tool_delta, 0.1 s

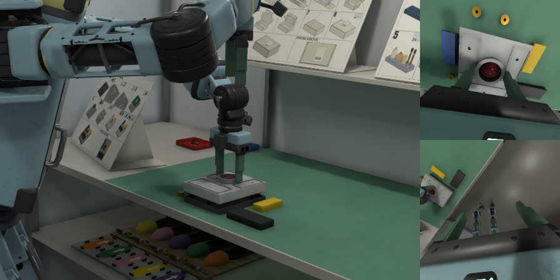R 55 189 1355, 0 100 0, 13 0 -99, 110. L 62 507 1729, 1 100 1, 67 1 -74, 61. Base. Camera 1362, 0 23 97, 100 -2 0

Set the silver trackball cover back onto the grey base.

R500500500 L500501504500500500490 B500500500
